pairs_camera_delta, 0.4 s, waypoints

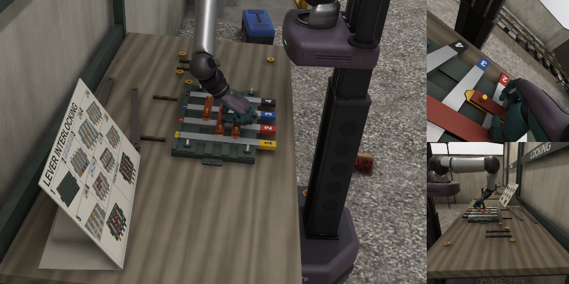R 76 -53 1602, -3 80 60, 99 9 -7, 19, tips 17 24 105, 17 73 108, 7 44 67, -10 41 58, -22 41 53. Base. Camera 951, 5 -80 -60

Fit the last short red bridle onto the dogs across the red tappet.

position x=-3 y=-11 z=-8 rotation rx=+0.1 ry=+0.0 rz=+0.8 grip=+11 thumb thumb_x=+0 thumb_y=-12 thumb_z=+2 index index_x=+0 index_y=+1 index_z=+0 middle middle_x=+0 middle_y=+0 middle_z=+8 ring ring_x=+0 ring_y=-1 ring_z=+8 little little_x=+1 little_y=-1 little_z=+5 | base forward=+1 left=-1 turn_left=+0.1
